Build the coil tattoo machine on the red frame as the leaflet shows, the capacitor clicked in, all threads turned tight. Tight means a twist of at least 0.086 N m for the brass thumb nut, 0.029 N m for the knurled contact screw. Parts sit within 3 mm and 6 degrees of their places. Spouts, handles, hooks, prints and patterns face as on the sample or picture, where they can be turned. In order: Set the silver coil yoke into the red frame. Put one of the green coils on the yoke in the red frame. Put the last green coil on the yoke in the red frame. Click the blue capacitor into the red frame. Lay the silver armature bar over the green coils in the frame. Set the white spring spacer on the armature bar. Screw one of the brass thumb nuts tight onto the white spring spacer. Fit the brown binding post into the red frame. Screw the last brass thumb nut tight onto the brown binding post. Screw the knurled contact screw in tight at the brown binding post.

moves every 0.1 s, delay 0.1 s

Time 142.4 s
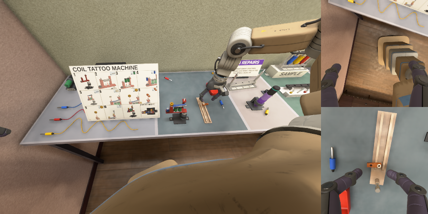C553 R568616350500600500401500487046t500468646i500531646e604522319 L406546263500600500592500538126t500575646i500426647e388479211

R499509499e499510503
R499516499500499500500
R500519499
R500517499
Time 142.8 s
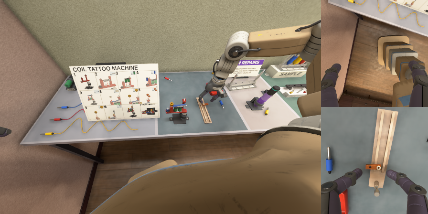C553 R568622350500600500401500485046t500468646i500531646e604527320 L406547263500600500592500538126t500575646i500426647e388479211

R500512499
Re500508501
hold
hold
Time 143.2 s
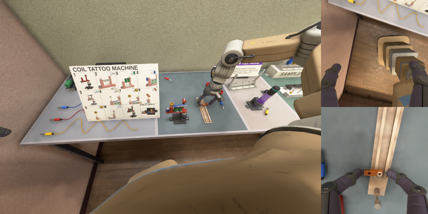C553 R568626350500600500401500485046t500468646i500531646e604529320 L406546263500600500592500538126t500575646i500426647e389479211

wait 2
R500499499
Rt500504500i500495500
hold
Rt500504500i500499500
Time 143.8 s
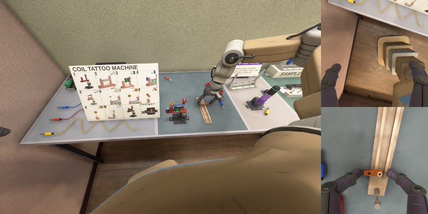C553 R568626350500600500401500485043t500470646i500530646e604529320 L406546263500600500592500538126t500575646i500426647e389479211

Rt500504501i500501500
Rt500504501
Rt500504500
Rt500506500
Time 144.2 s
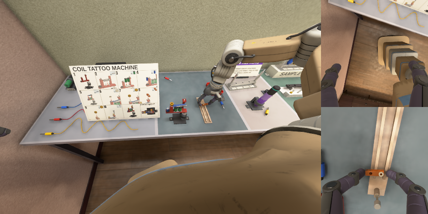C553 R568626350500600500401500485038t500475646i500530647e604529320 L406546263500600500592500538126t500575646i500426647e389479211

Rt500506500
Rt500505500
Rt500501500i500499500
Rt500505498i500490498
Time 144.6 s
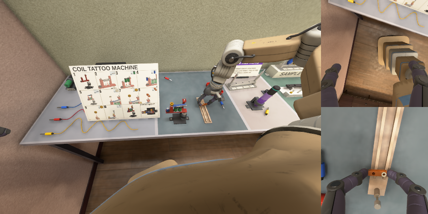C553 R568626350500600500401500485034t500481646i500531647e604529320 L406546263500600500592500538126t500575646i500426647e389479211

Rt500509496i500482496
Rt500513495i500479494
hold
Rt500513495i500479494
hold
